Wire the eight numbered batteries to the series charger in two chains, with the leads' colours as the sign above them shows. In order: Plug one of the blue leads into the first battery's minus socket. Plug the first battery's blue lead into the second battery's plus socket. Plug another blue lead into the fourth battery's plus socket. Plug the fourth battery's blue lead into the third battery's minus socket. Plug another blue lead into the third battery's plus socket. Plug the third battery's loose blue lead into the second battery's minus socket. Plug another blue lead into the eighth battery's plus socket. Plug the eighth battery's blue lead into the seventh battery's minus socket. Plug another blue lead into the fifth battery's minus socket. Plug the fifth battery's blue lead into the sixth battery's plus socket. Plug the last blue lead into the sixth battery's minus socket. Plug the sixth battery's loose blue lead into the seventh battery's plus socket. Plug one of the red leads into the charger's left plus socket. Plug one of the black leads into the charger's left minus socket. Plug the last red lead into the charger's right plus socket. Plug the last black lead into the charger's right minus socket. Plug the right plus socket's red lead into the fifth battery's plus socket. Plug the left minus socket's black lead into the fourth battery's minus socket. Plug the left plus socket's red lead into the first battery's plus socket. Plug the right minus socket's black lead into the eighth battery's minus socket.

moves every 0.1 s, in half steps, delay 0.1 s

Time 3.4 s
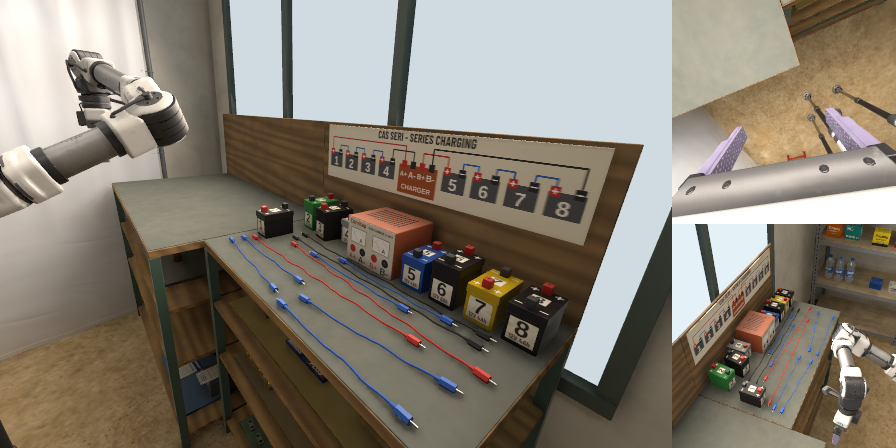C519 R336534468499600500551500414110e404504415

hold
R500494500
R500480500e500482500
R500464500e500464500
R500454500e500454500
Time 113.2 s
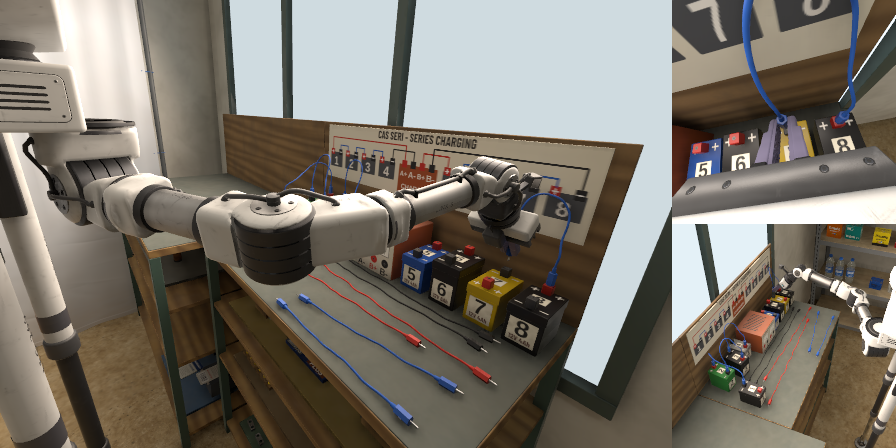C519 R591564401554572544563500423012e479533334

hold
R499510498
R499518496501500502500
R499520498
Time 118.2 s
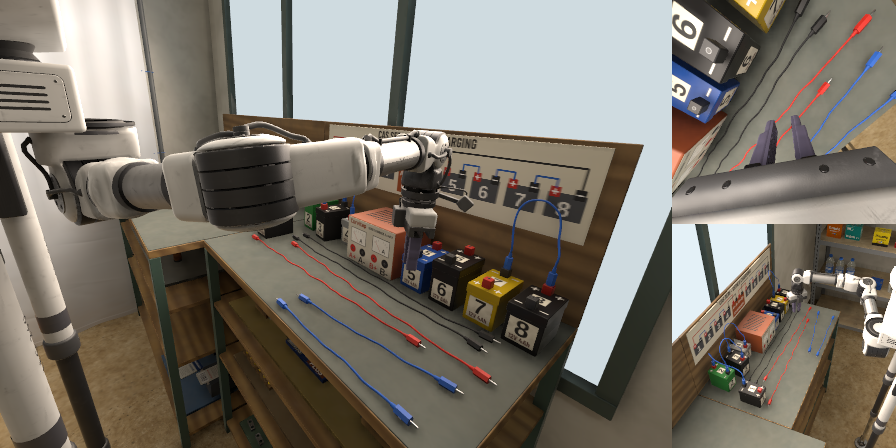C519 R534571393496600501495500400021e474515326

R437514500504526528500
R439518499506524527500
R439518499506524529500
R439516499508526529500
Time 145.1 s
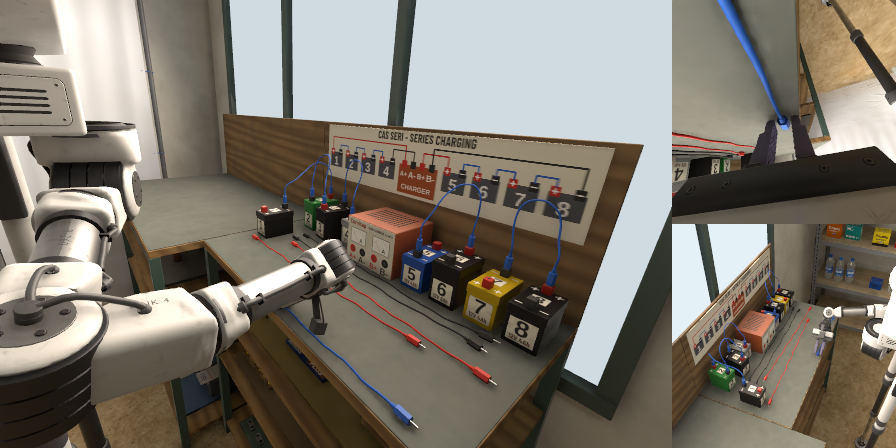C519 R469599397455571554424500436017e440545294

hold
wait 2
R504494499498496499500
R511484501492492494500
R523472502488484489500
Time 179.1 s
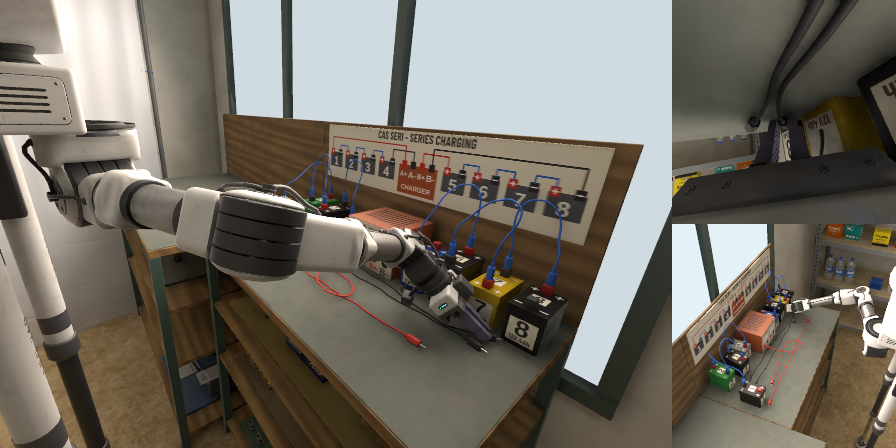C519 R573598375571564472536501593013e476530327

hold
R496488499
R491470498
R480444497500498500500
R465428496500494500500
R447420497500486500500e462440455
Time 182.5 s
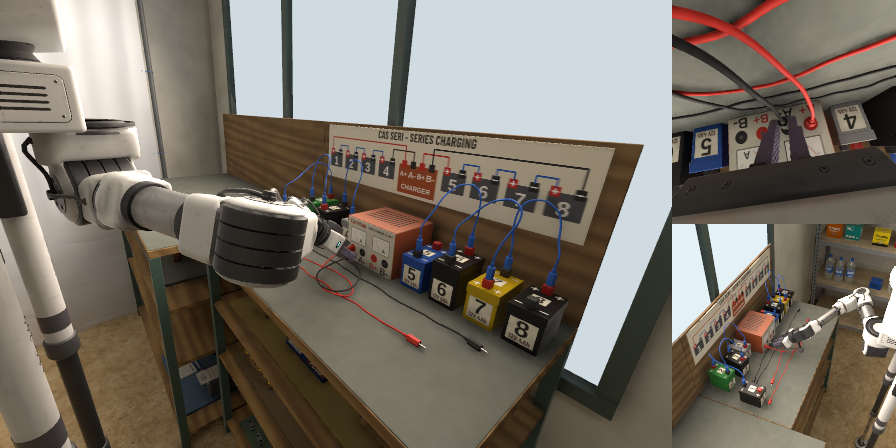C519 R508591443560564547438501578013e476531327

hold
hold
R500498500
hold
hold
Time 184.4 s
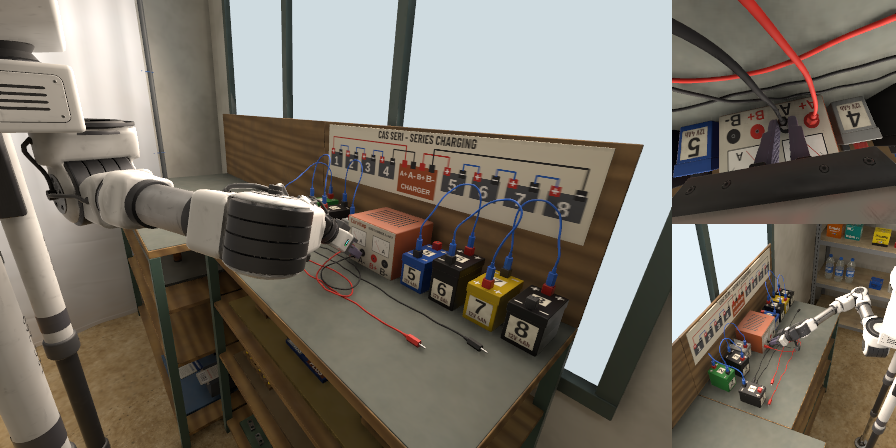C519 R513590447559565549436500577013e477530330

R522504517
R516502512
R502500501
R494498495
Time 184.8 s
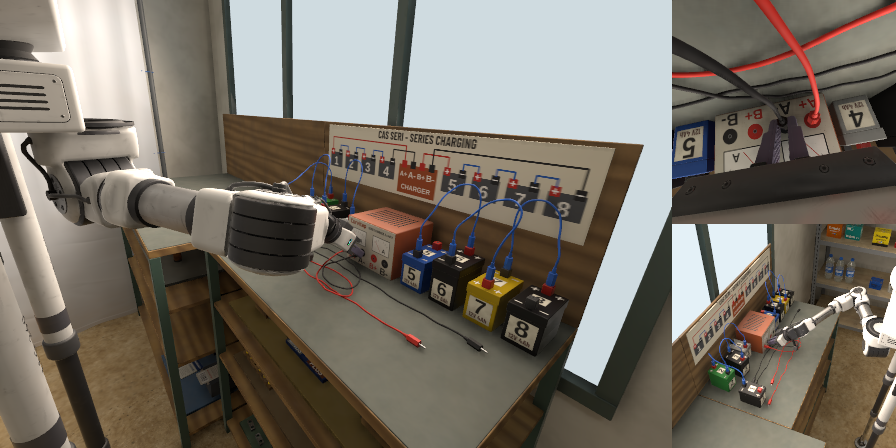C519 R515591448559565548436500577012e478530332

R492496494
hold
hold
R494498495
R498502499
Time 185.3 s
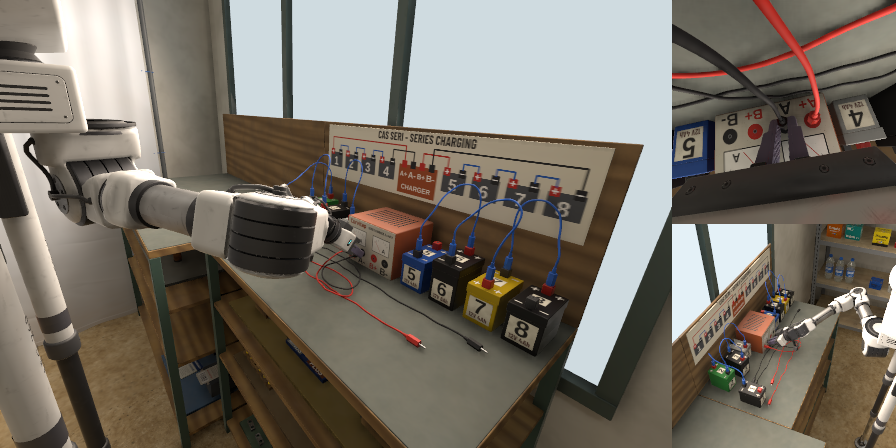C519 R515591448559564549436500577012e478531331

R503504503
R511506509
R513506509492498494500
R513506509483498486500
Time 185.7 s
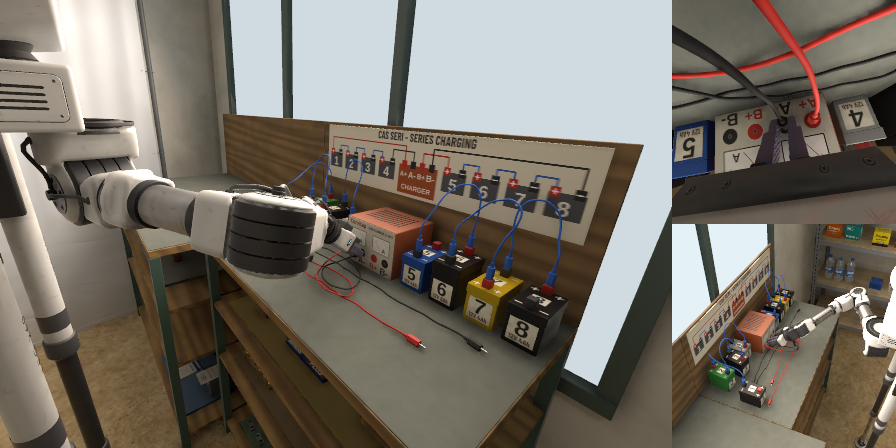C519 R515591448559564549436500577012e478531332

R513506509480500481500
R510506507483500484500
R510506507499498496500
R511506509516498512500
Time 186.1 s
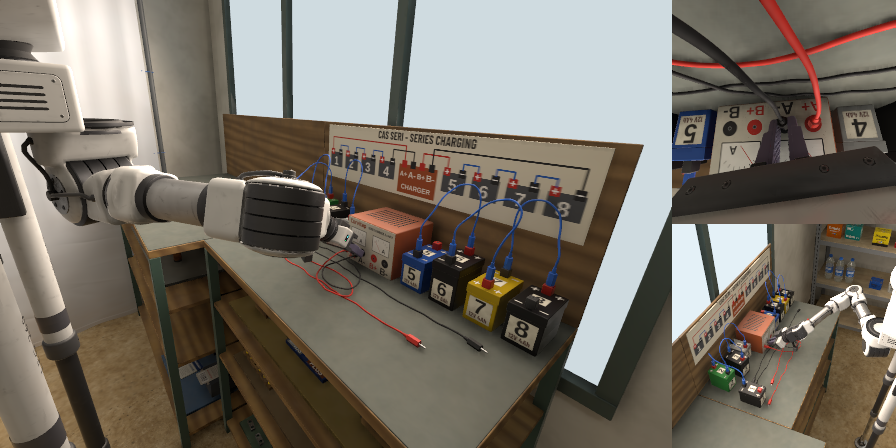C519 R515591448566563541437516576012e481527338

R511506509529500521500
R511506509532500524500
R511508509532500524500
R511506509526500519500
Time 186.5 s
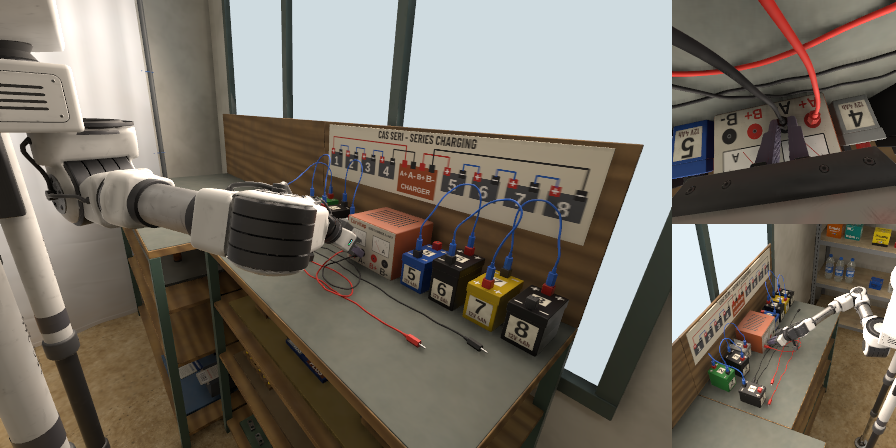C519 R515591448557564551436497577012e478531331

R511506509510502505500
R511506509493502492500
R511506509482500482500
R511506509480498483500
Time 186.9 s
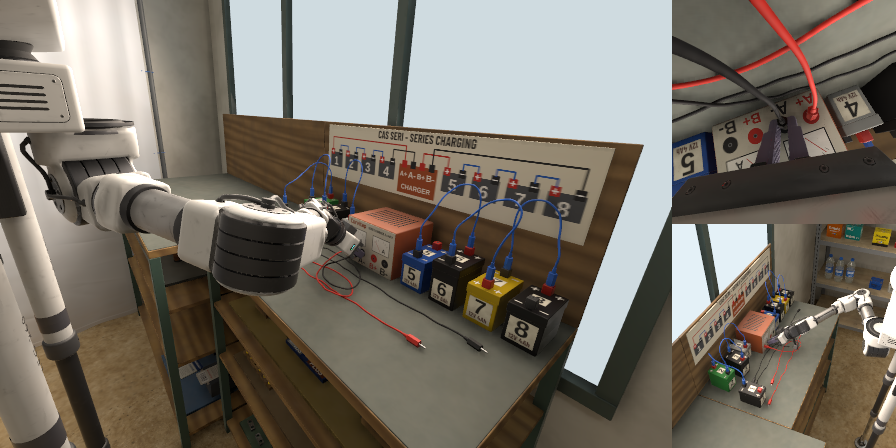C519 R515591448554564555437487577011e476533328

R511506509488498487500
hold
hold
R500504500
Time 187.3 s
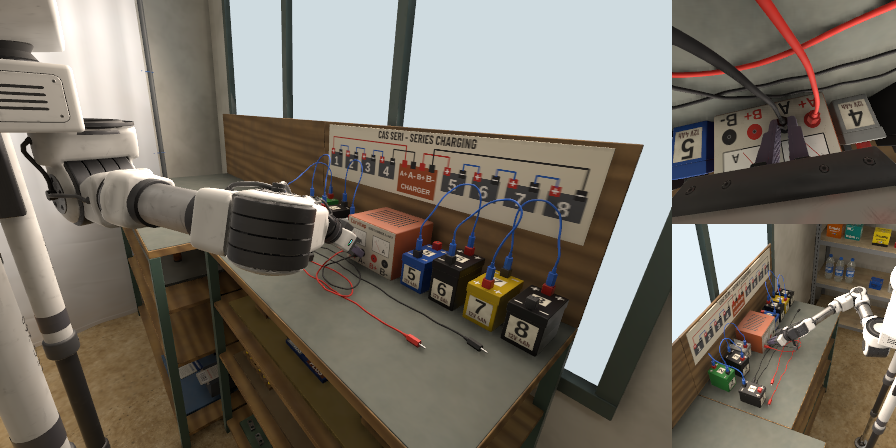C519 R515591448559564549436499577011e478530332

R492500494
R490500493
hold
hold
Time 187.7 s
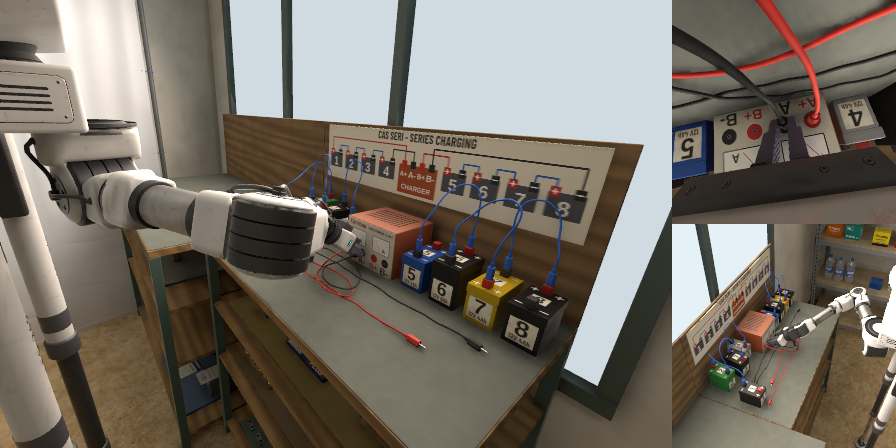C519 R515591448559563550436500577011e478531331

R490500493498500501513
hold
hold
hold
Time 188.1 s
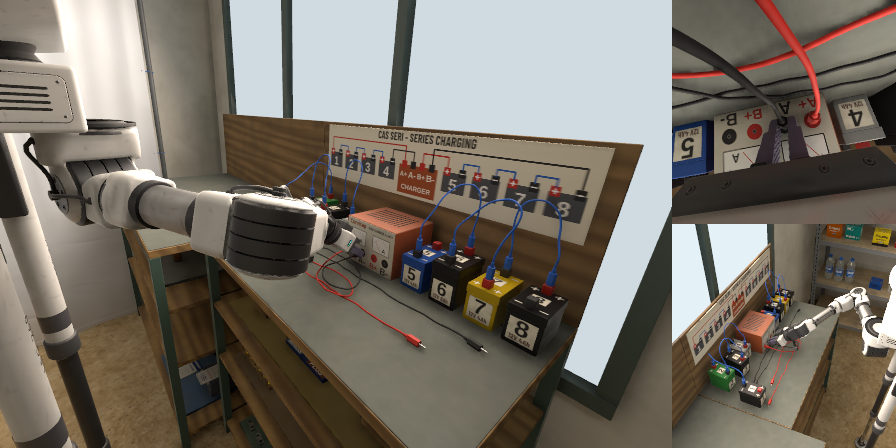C519 R514591448560563550436500577015e478531331

R499498498
R497496497
R489488491501502502496
R481476478501506502500
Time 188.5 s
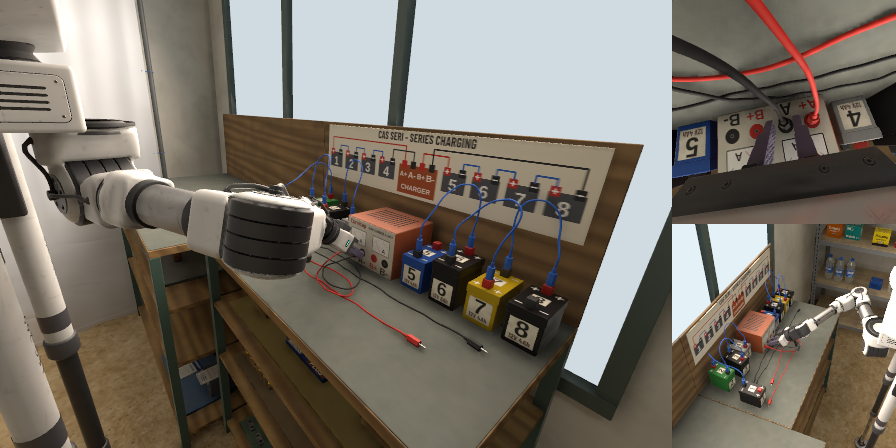C519 R513590447559564549436500577024e477530330

R478470467498512501500
R483470457498520501500
R492474452499530502500
R503480447499536502500e495500491
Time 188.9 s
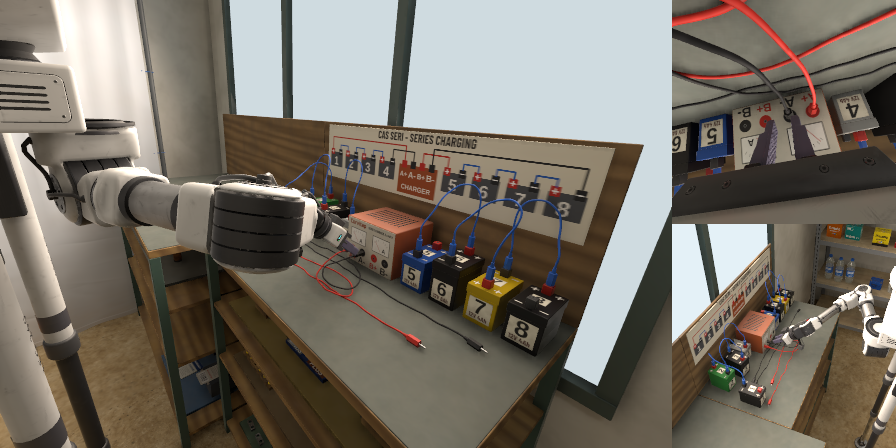C519 R509585441563564544442500582020e475527326

R510484443499538502500
R516486441499538502500
R516488441499538502500
R519490442499538502500
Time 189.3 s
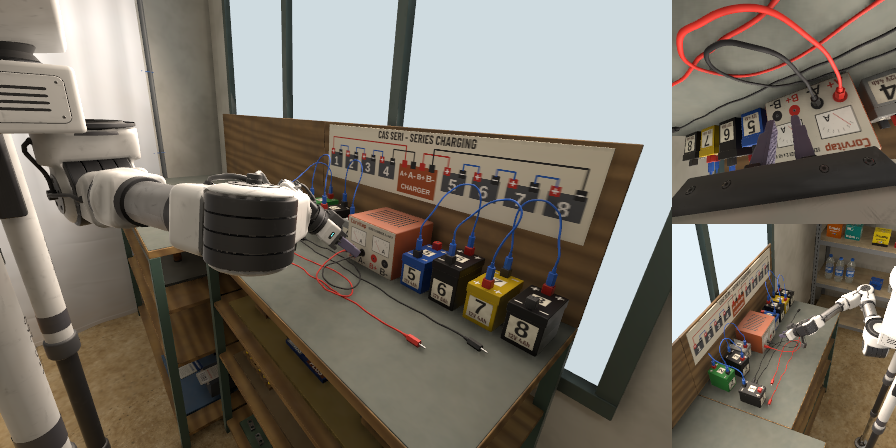C519 R511581429571566526465500594020e474526324

R521492442499540502500
R521492442499540502500
R521494442499538502500
R521496442501538502500
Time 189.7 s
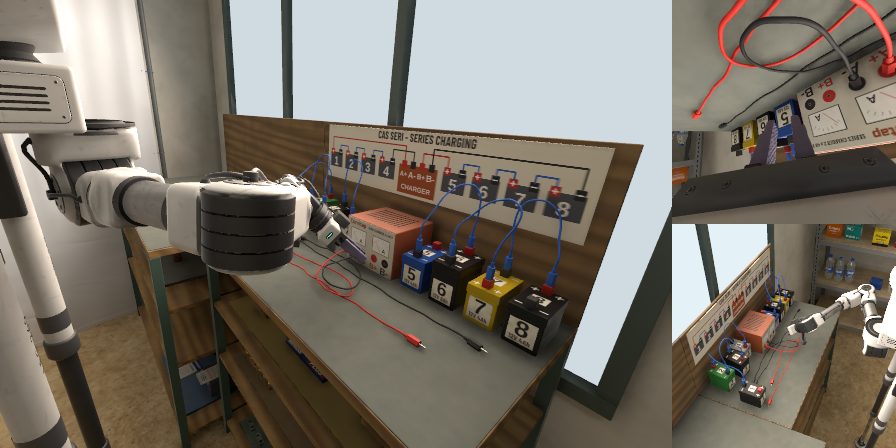C519 R515579417574567506493500600020e474526324

R521498442501538502500
R521498442499538502500
R521500442499538502500
R521502442501538502500
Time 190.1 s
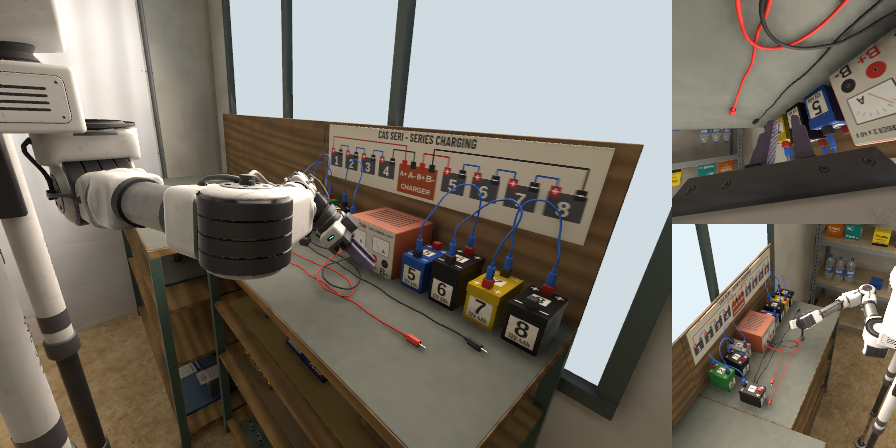C519 R519578405572568486520500598020e473526323

R521506442501538502500e499490498
R521510444501538502500e502470506
R522514446501538502500e503462510
R522520448501538502500e503468512
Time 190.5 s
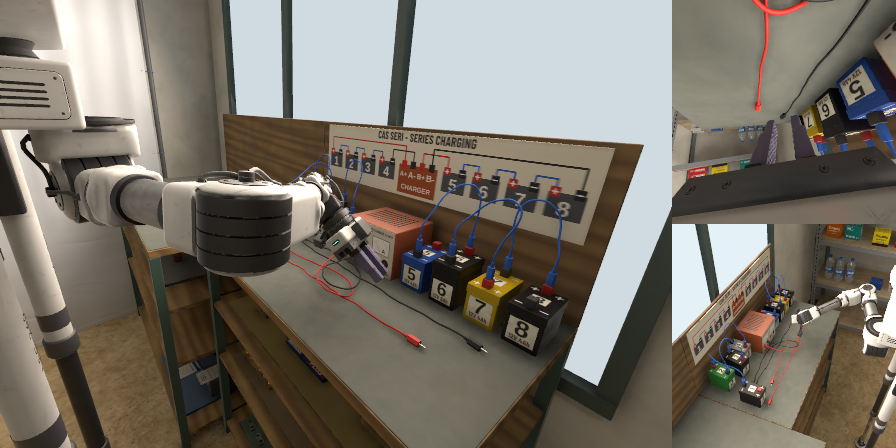C519 R523579393564569467545500589020e473524323

R523522450501538502500e507474517
R522528454501536502500e509484518
R521530458501532502500e508498512
R518528470501524502500e506510507
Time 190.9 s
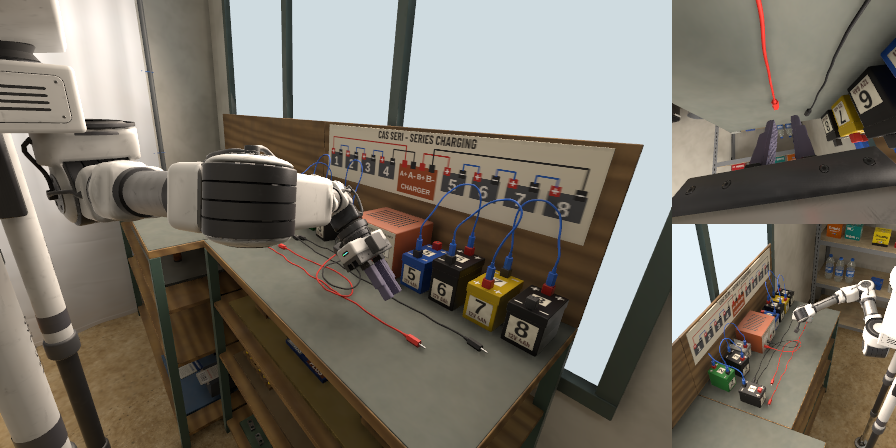C519 R528584382552570452568500574020e474519326

R513520480502516501500e503512503
R507510490e499504498
Re500504500
hold
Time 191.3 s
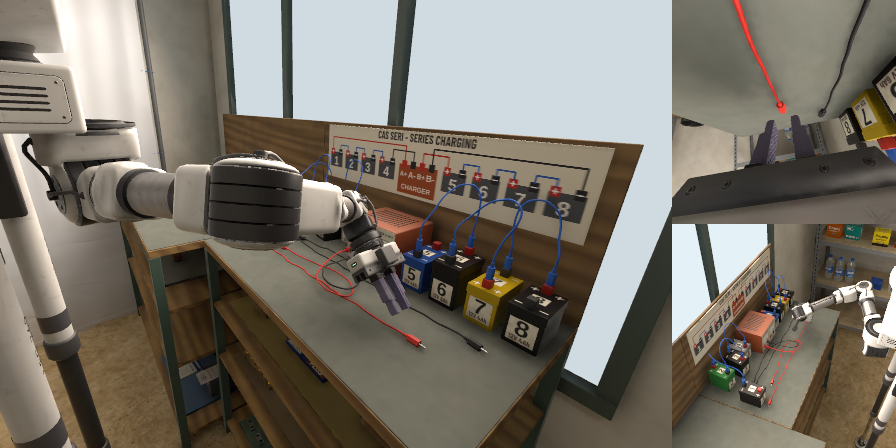C519 R531588378545571446576500565020e475521327

hold
hold
hold
R505512490
R513528480498498501500
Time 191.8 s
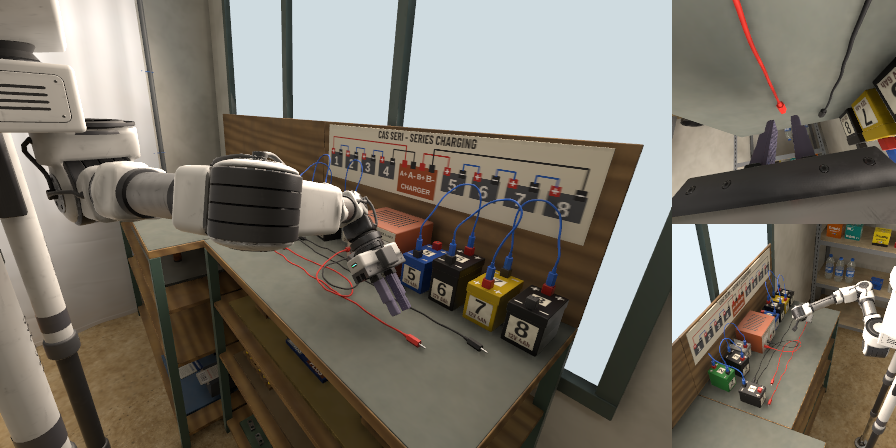C519 R531588378545571446576500565020e475521327

R520540469
R524544468498498499500
R521536473499498498500
R514522483
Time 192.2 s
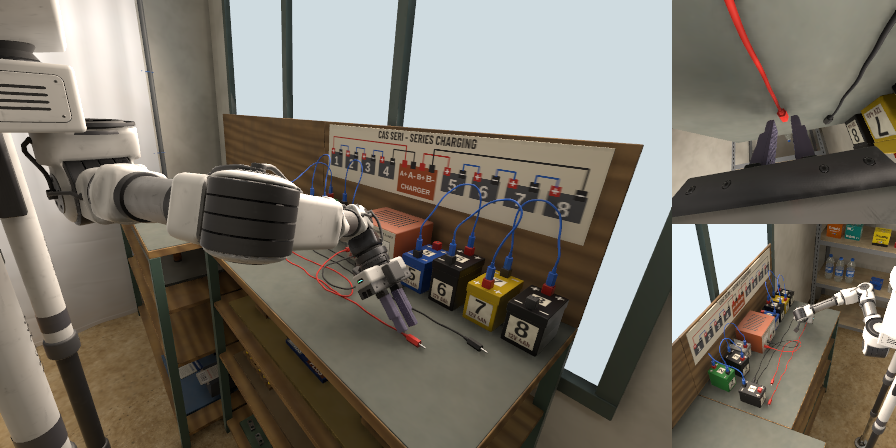C519 R535596372546571446576501565020e474524325

R506510492
hold
hold
R500498500500500500479
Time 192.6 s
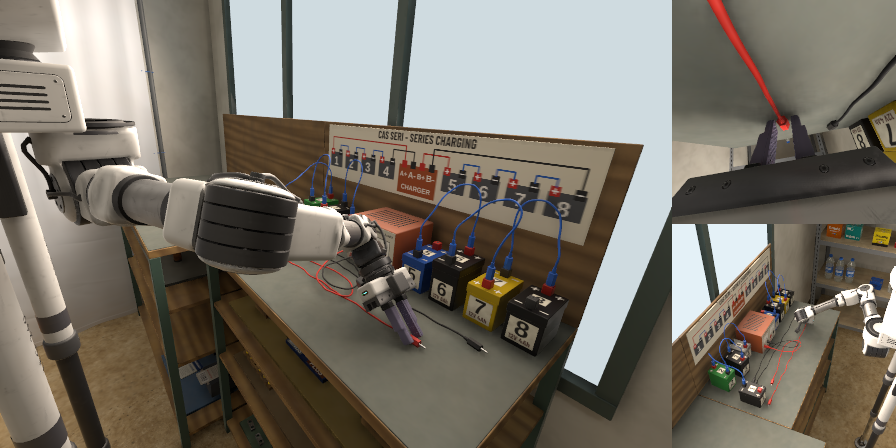C519 R536599370546570446575501566020e473526324

hold
R500500500
hold
hold
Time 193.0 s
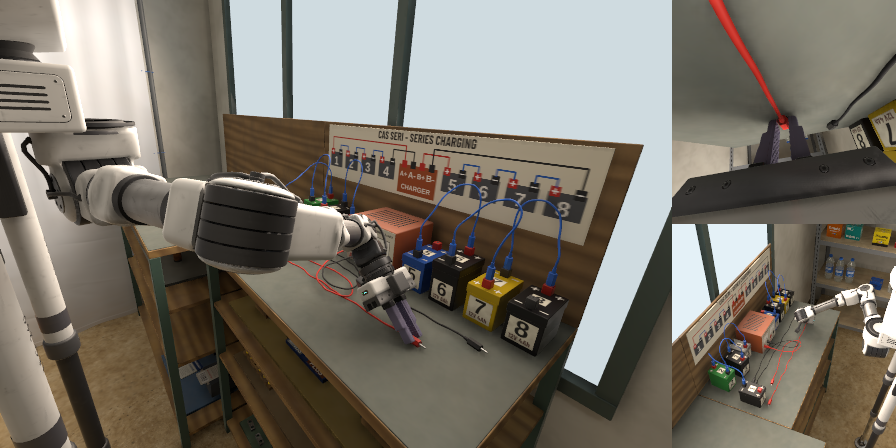C519 R536598370546570446575501566014e473526324

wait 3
R500490500500494500500
R501476502500488500500
R500452506500480500500
R497434511500472500500
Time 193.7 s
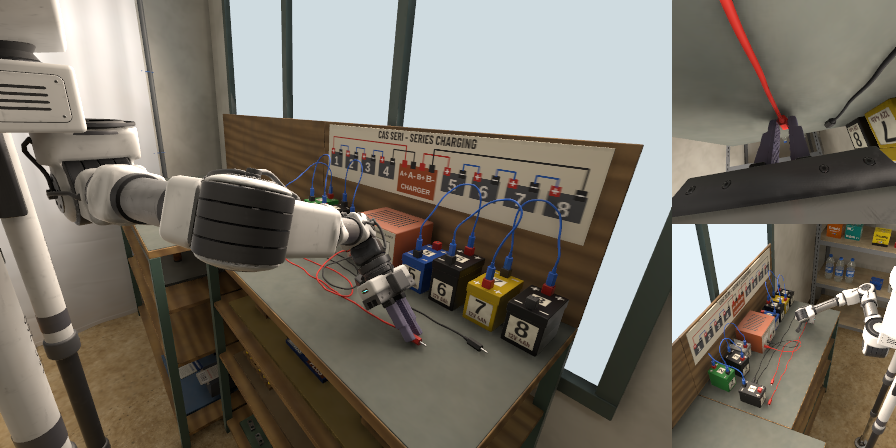C519 R536596370549570448573501569013e472524322

R492424517500466500500e466438468
R490424524500464500500
R487426533500462500500
R485430540500462500500
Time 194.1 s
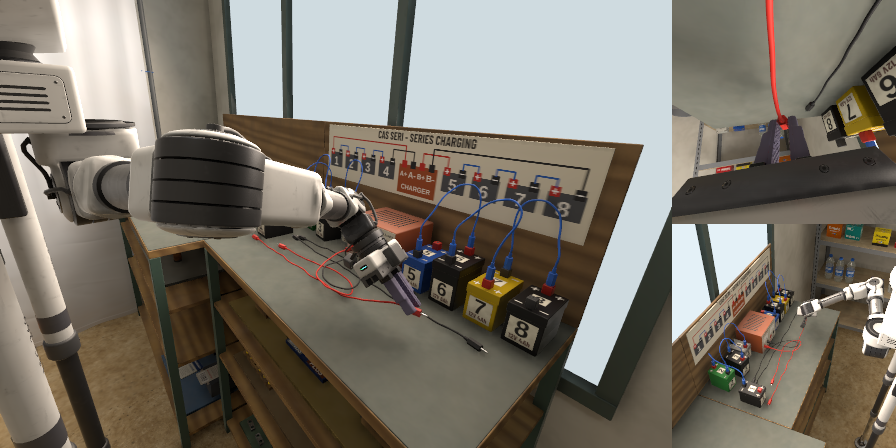C519 R535582373559571461555500583013e466513317

R479438548500464500500
R476446555500464500500
R473458564500464500500
R472468569500462500500
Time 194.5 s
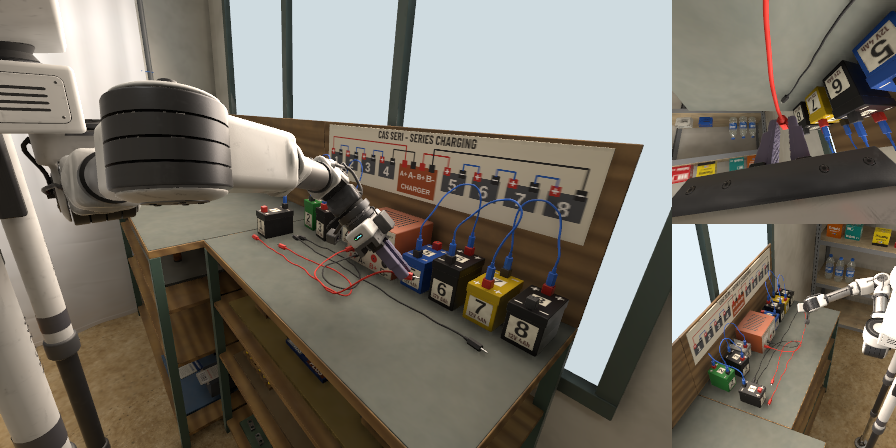C519 R531569383567571477531500595013e461505314

R469482574500462500500e500486506
R470496575501462502500
R470510575501464502500
R470522575500464500500
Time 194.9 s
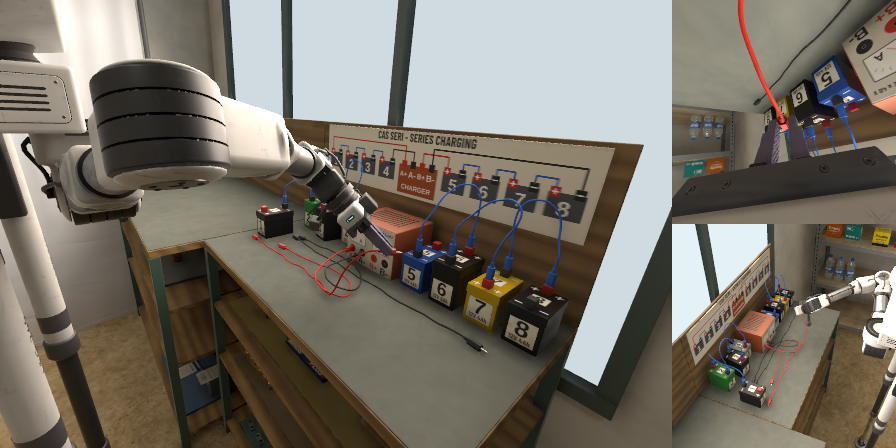C519 R525564398571571496505501600013e461502315

R471532573500462500500
R473538570502462499500
R478544567502464499500
R481550564500464500500
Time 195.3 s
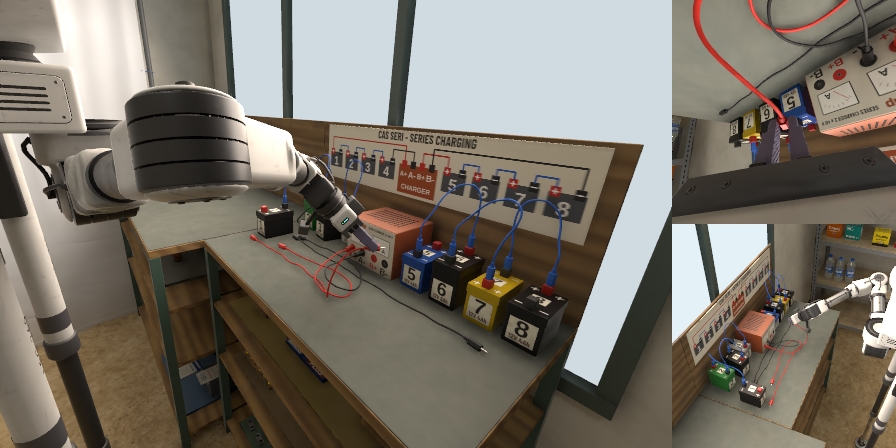C519 R519570413569571515479501598013e465507317

R484554561500462500500
R486556558500462500500
R493556554500464500500
R500554550500468500500
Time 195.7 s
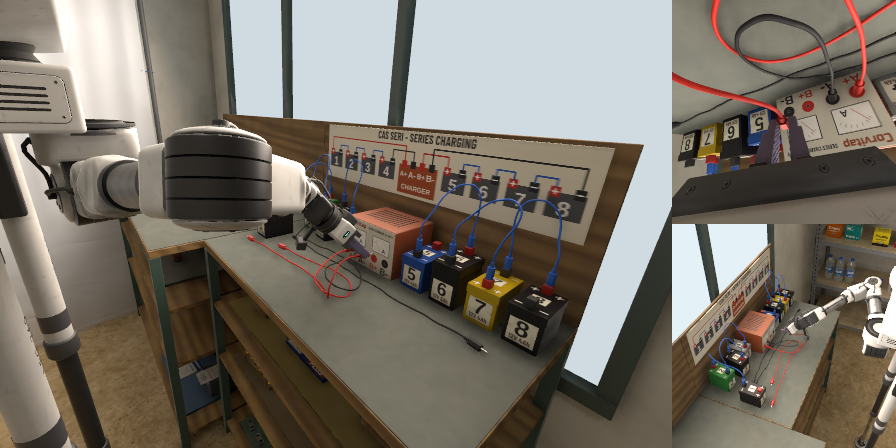C519 R516581426563571532454501589013e469514320

R505542538501474502500
R505526524501482502500
R503510510502492499500
hold
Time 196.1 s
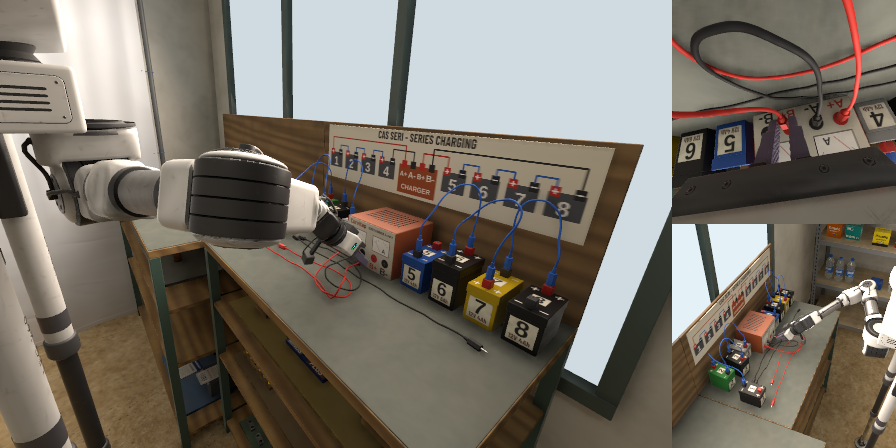C519 R516590434555571543438500578013e472519323

R500500500500500500500
hold
hold
R508498506
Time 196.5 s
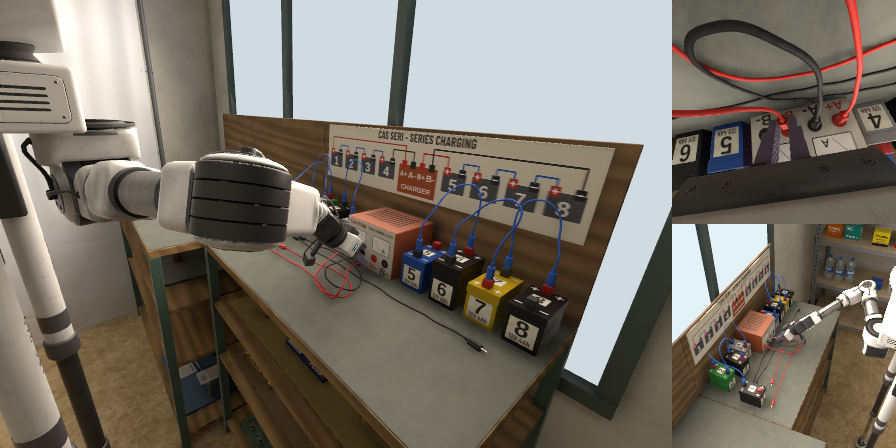C519 R516590435555571544437500578013e472520323

R514498511500498500500
R516500512
R514500511
R514500511
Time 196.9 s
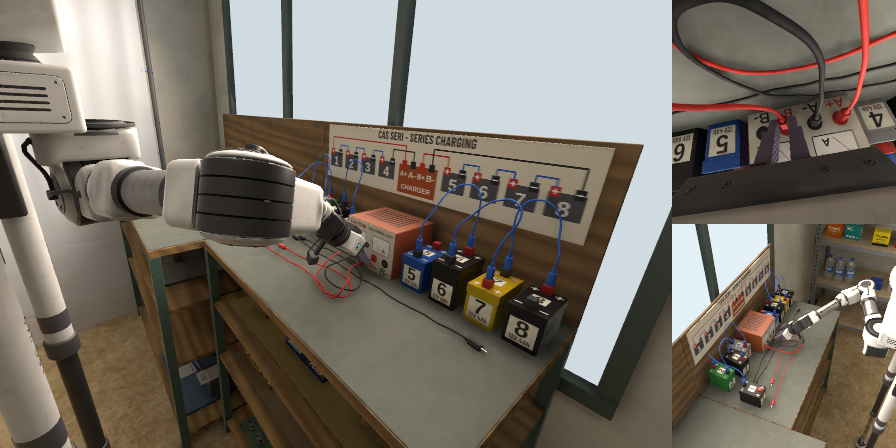C519 R518590436555571545436500577013e473519325

R512500511
R509500508
hold
hold
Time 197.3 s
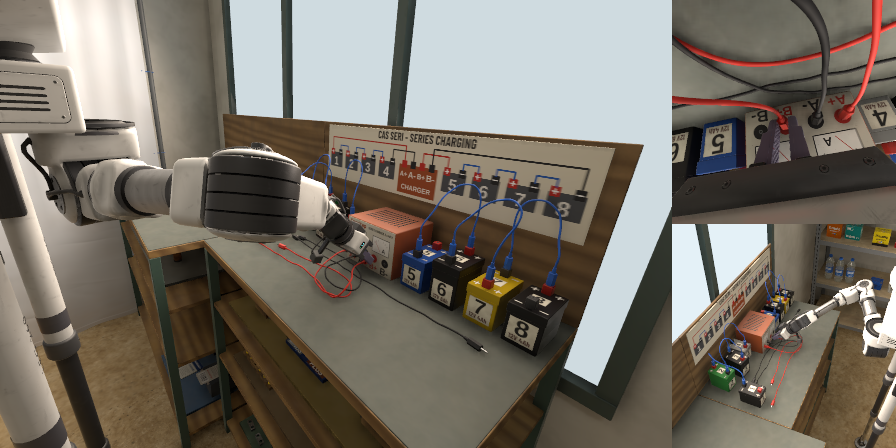C519 R520590438554571544436500577013e475519327

hold
hold
R508500506
R514502511
